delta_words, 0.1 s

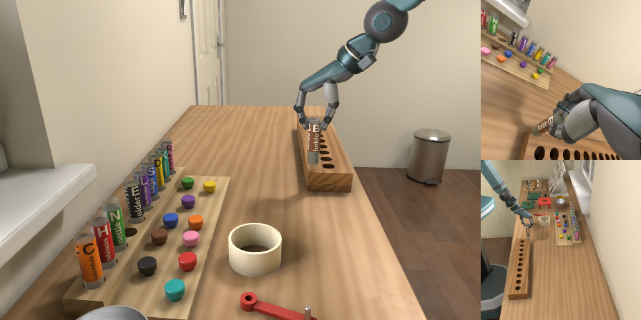R 159 231 747, 0 100 0, -87 0 49, 19, tips 15 29 124, 24 63 125, 6 64 125. Base. Camera 394, -1 39 92, 100 1 0

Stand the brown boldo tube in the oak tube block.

R right 33 down 5 away 19 cw 4 tipright 1 close 15t501517495i499492497m500492497 B500500500
